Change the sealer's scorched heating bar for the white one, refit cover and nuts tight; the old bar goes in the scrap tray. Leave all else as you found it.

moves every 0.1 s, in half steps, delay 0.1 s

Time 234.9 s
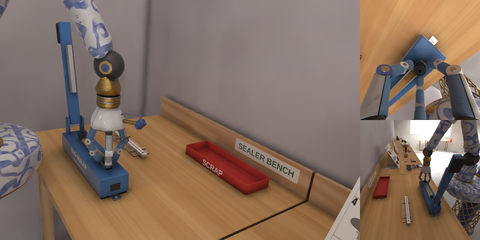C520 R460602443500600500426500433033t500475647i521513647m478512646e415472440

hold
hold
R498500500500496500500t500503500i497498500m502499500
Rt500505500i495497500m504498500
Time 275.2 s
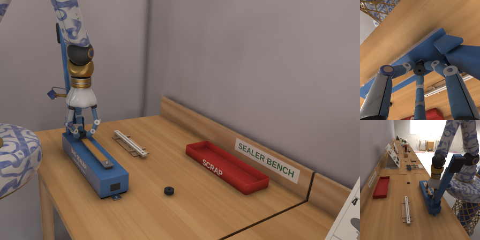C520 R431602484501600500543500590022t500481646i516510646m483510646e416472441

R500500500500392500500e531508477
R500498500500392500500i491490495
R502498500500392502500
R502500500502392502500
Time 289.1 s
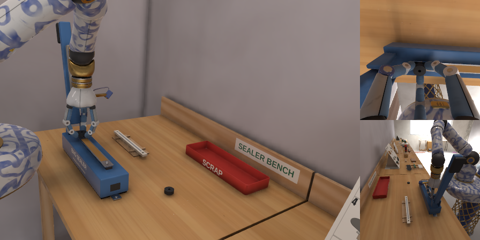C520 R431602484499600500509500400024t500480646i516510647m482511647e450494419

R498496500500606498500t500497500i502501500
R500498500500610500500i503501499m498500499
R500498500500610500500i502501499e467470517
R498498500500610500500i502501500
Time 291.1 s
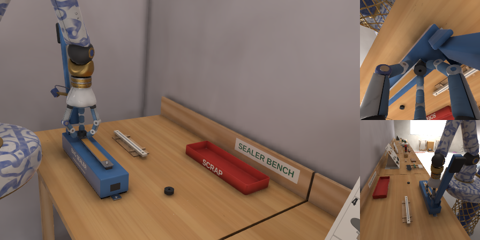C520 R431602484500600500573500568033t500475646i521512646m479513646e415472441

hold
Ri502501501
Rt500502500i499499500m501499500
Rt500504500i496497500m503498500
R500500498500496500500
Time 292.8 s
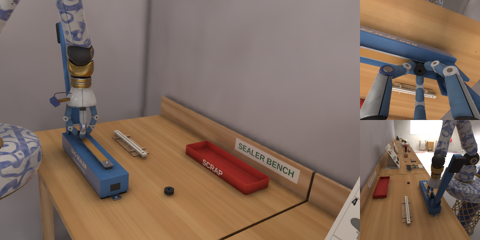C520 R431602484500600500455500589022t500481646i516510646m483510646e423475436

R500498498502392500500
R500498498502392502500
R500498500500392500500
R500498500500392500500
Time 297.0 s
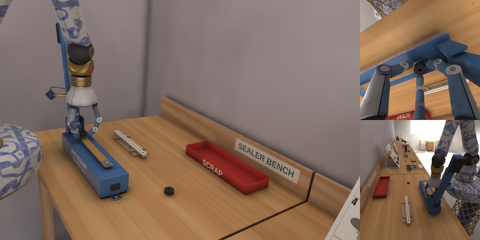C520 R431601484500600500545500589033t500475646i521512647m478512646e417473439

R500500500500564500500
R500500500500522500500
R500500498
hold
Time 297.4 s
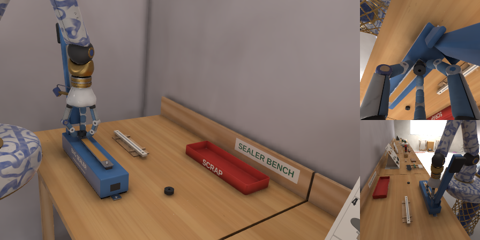C520 R431602484500600500576500565033t500475646i521512647m478512646e414472441

hold
hold
Rt500505500i495498500m504498500
R500502500500496500500
Rt500505500i495497500m504498500
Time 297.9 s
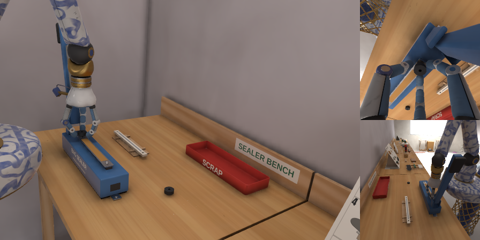C520 R431602484500600500575500566032t500476646i521512647m479512646e414472441

R502500500500494500500t500505500i495497500m504498500
R500498500500492500500t500499500i499499500m504498500
R500500500500486500500t500502499i497498498m502499499
R500500500500452500500t500505498i493496496m506497497
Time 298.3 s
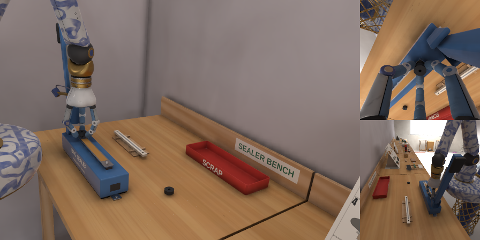C520 R431602484500600500571500570024t500479647i517510648m482510647e415472441

R500500500500414500500t500507497i491494495m508496496
R500500498500398500500t500507497m509497496
R500498500500396500500t500507497i490493495m510496496
R500498500500396502500t500508497i489492494m511496495
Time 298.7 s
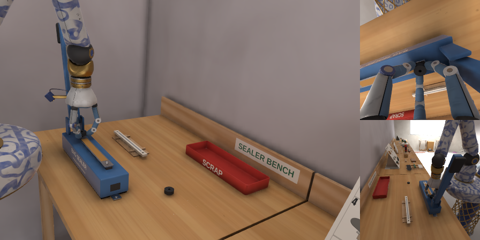C520 R431602484501600500517500599022t500481646i516510647m483509646e418473439

R500500500500394502500
R500500500500394500500
R500498500500396500500i489491494e533512477
R500498498500396500500
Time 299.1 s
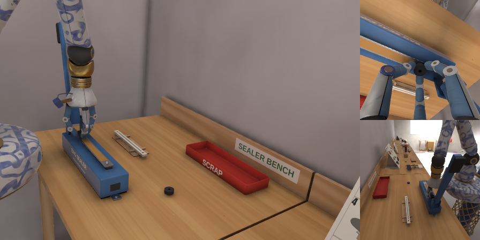C520 R431602484500600500449500586021t500481646i516510647m483509646e424475435

R500500498502396502500
R498500500500396502500
R500500500500394500500
R500498498502394500500
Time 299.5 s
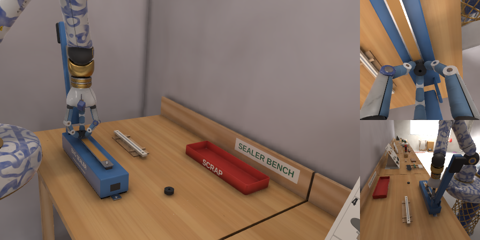C520 R431602484500600500403500525021t500481646i516509647m483509646e431478430

R500498498502396500500
R500498498500396500500
R500496500500402500500
R500498500500440500500
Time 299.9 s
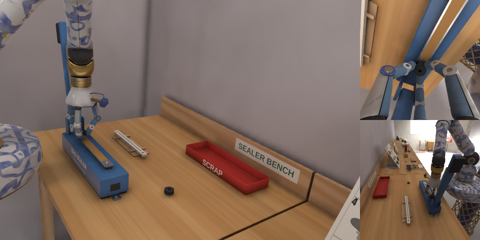C520 R431602484500600500420500440021t500481646i516509647m483509646e438483425

R500500500500480500500
hold
hold
R500496498
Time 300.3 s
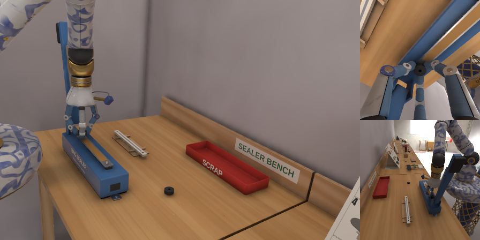C520 R431601484500600500432500427021t500481646i517509647m484509646e441485424

R500492500
R500488500
R502482500e500498488
R506474498500506500500
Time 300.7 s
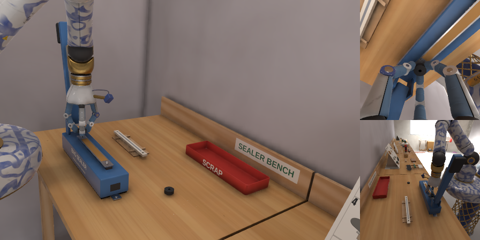C520 R431599484500600500432500427021t500481646i517509647m484509646e440484423

R516468495500518500500
R538478489500544500500
R561492484500570500500
R575498481500584500500
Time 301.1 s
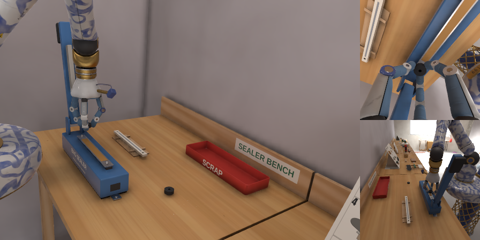C520 R435595483500600500420500440021t500481646i517509647m484509646e438481419

R579500479500588500500
R581500477498590500500
R581500477498590500500
R579500479500590498500
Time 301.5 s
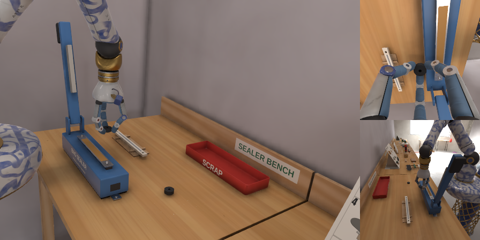C520 R455594477499600500400499510021t500481646i517509647m484509646e437481417

R579500479500590498500
R579500479498588498500
R579502479498588498500e516514505
R571512481500588498500
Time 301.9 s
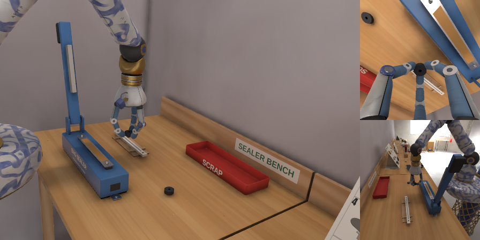C520 R472595473500600500429500570021t500481646i517509647m484509646e438482418

R559526482500586498500
R540552488500576498500
R520576495500564498500
R508582498500552500500
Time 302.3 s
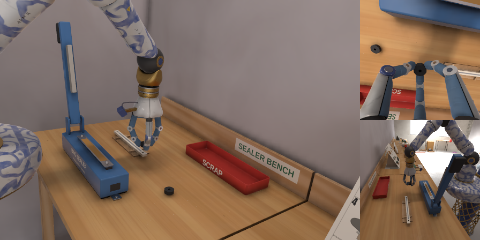C520 R483601470500600500476500597021t500481646i517509647m484509646e443487421

R502574500500542500500
R500560500500534498500
R498544500500526498500
R498528500500516498500i488493494m510497496
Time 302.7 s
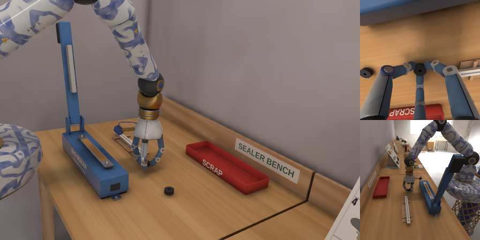C520 R484617469500600500510500600021t500481646i517509647m484509646e449494428

R500514500500508500500
hold
R500504498
hold
hold
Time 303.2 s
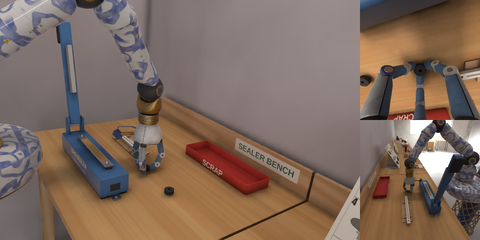C520 R484621469500600500518500598021t500481646i516509646m484510646e450496430

R500500500
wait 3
Rt500505498i493496497m506497498
Rt500501500i499499500m501500500
Rt500499500i501500500m499500500
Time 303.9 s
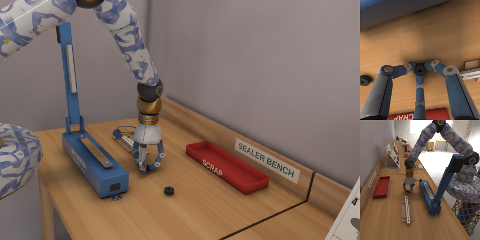C520 R484621469500600500518500598022t500481646i517509646m483510646e450496430

Rt500498500i501501500m499501500
Rt500498500i502501500m499501500
Rt500497500i502501500m498502500
Rt500494500i506503500m494504500
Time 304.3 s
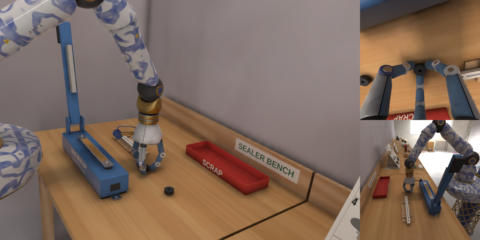C520 R484621469500600500518500598025t500479647i518510647m482510646e450496430

Rt500493500i507504500m493504500
Rt500493500i507504500m493504500
Rt500495500i505503500m494503500
R500492500
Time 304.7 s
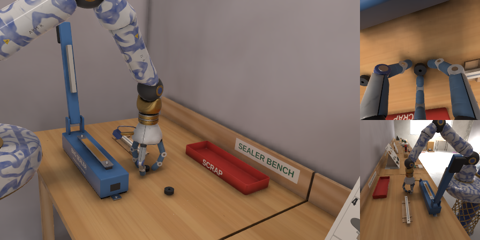C520 R484621469500600500518500598040t500472646i524514646m476514646e450496430

R500474500t500499500i501501500m498501500
R500454500t500505499i495497499m505497499
R500434500t500501500i499500500m500500501
R500426500m500500501
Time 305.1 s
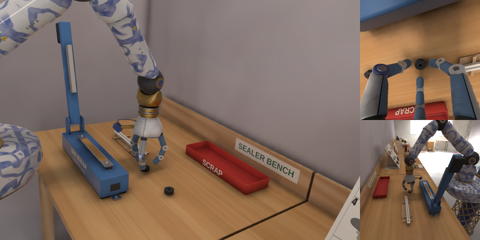C520 R484614469500600500518500598040t500472646i524514646m475514646e447493428

R500436498t500503499i496498499m503498499
R500454500t500499500i501500500m501500500
R500478500t500503499i496498499m505497498
Rt500505499i493496498m508496498
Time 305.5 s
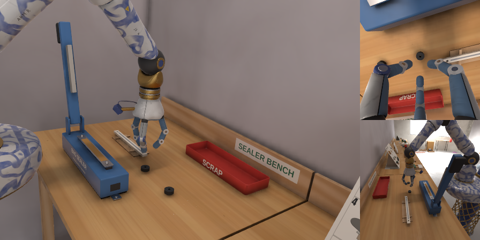C520 R484601469500600500518500598038t500473646i523513646m476514646e441486425

Rt500508497i490494496m510494496
Rt500498501i502501501m498501501
Rt500494503i507504503m493504503
Rt500485505i517510506m483509506
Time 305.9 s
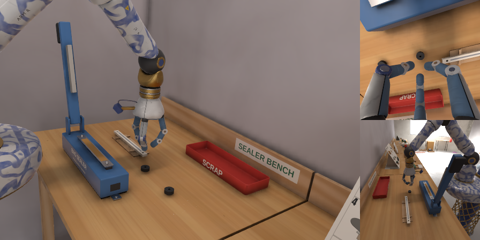C520 R484601469500600500518500598027t500476645i518510644m482511644e441485425

Rt500470506i527515506m474515506
Rt500453501i539523502m463522503
Rt500458498i537521498m463522498
Rt500472495i527515495m473516495
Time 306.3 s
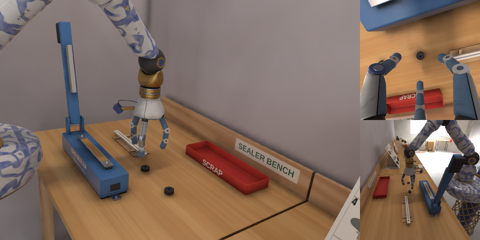C520 R484601469500600500518500598103t500437651i551529652m450529652e441485425

Ri514508495m485508495
Rt500497499i506504498
Rt500499499
Rt500501500i499500500m501500500
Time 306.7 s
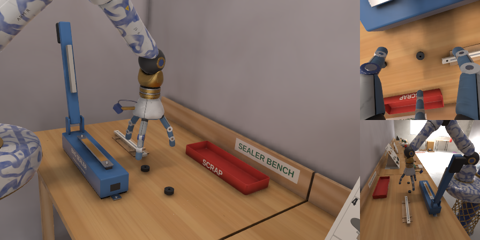C520 R484601469500600500518500598142t500419647i570540647m430540647e441485425

R490498500500506500500t500512499i493496500m506497500
R476496497500514500500t500513500i490494500m510494500
R468494495500518498500i491494500m510494500
R468492495500520498500t500506500i491495500m509495500
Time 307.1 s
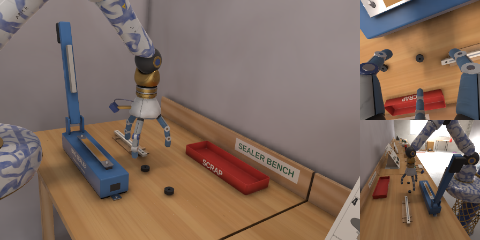C520 R481601469500600500524500597126t500431647i563536647m437536647e440484425

R468494497500520500500t500504500i491495500m509495500
R468494497500518502500t500504500i491495500m509494500
R468494495500518502500t500505500i491495500m509494500
R468494495500520500500t500506500i491495500m509494500
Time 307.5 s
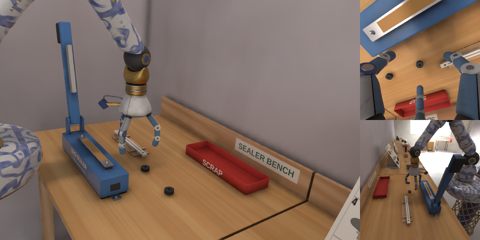C520 R473600468500600500538499592107t500436647i552530647m448530647e434480426

R468494495500520500500t500507500i491495500m510495500
R468494495498518500500t500508500i491494500m510495500
R468494495500518500500t500508500i490494497m510495496
R466494495500520500500t500508500i490494493m510494492
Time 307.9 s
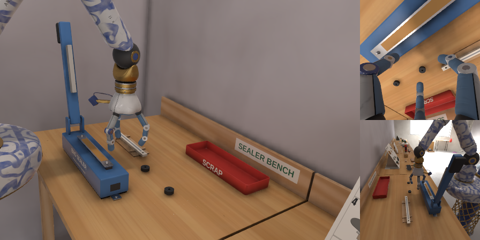C520 R466598467501600500551499586084t500445647i542524647m459524647e429476427

R466494495500520502500t500508499i490494489m510494488
R468494497500518502500t500509497i491495488m507496491
R470494497500518500500t500511492i496498494m504498494
R468496495500518500500t500512490i497498496m503499497
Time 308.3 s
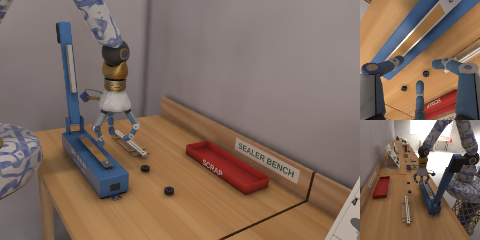C520 R459597466501600500563499577058t500456645i529517635m471517635e424473427

R466496495500518500500t500511490i499500499m501500499
R468494495500520500500t500507499i495497497m504497498
R468494495500520500500t500498501i499500499m501499499
R468494495500518502500t500500498
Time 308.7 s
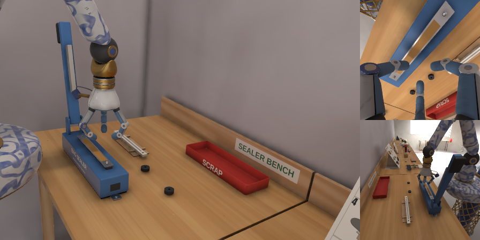C520 R452596465501600500574499567046t500468637i526515632m473515633e418470428

R476500497500516502500t500500498i499500500m501499499
R486510499500516500500t500499499i501500500m499501500
R494512498500510500500t500501497
R498504500500504500500t500502498
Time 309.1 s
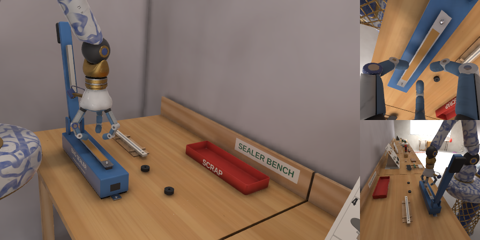C520 R448597465501600500581499558046t500467636i526515632m474515632e415469428

Rt500502497
Rt500501499
R502500500
R500516500
R500536500
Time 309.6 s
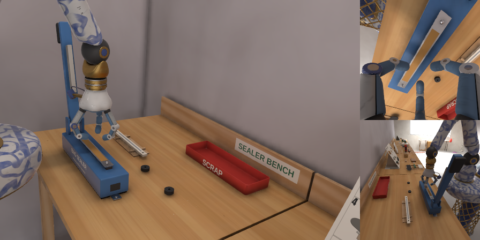C520 R447597465501600500582499557046t500468633i527515632m473516632e415469429

R500546500
R500544500
R498532498
R498520498500500500500
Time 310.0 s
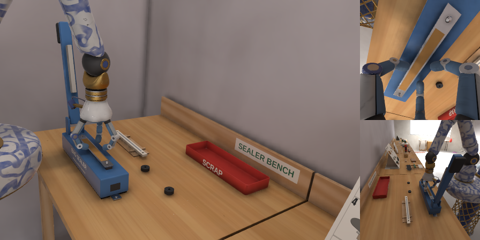C520 R447606465501600500582499557046t500469632i527515632m473516632e422473433

R500510500
hold
hold
Ri499500500m501499500
